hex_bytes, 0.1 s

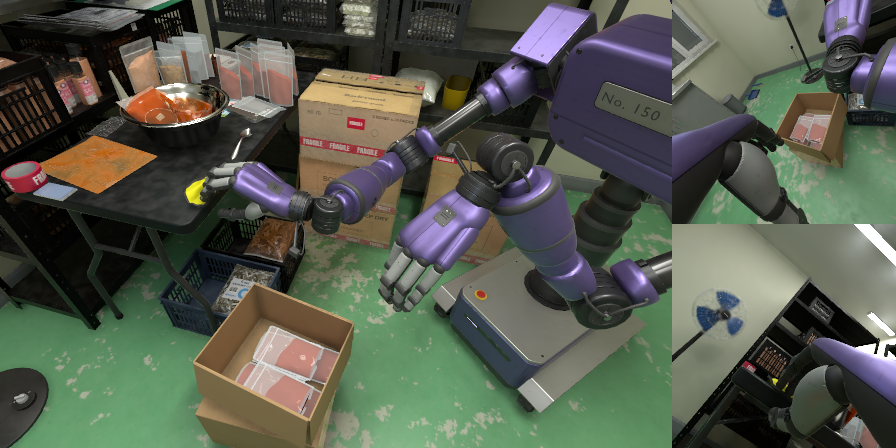R -330 669 802, -81 53 25, -50 -85 15, 41, tips 26 49 218, 37 116 220, 7 116 220, -22 116 213, -48 119 191. L 230 676 565, 10 99 6, 86 -12 50, 168, tips 26 19 216, 37 -182 218, 7 -183 219, -22 -184 213, -49 -181 180. Camera 1402, 2 68 74, 100 -3 0

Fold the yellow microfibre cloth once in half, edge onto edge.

7FF80D7FA800800800CF28008008008008008008007EB8038007E28017FF7F2800800800800800800800000800800800800800800800800800800800800800800800
